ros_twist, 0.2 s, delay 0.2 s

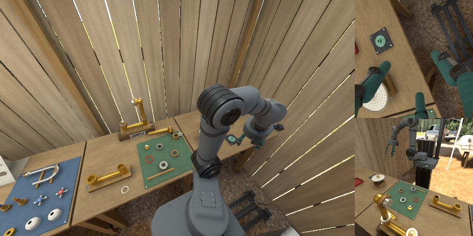R 226 -383 286, 15 -33 -93, -96 -25 -6, 78. Base. Camera 17 134 813, 69 -31 -66, -41 -91 0

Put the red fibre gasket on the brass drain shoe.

twist: {linear: {x: 0.195, y: 0.175, z: -0.022}, angular: {x: -0.36, y: -0.05, z: 0.96}}
gripper: {position: 0.078}
cmd_vel: {linear: {x: 0.000, y: 0.000}, angular: {z: 0.00}}
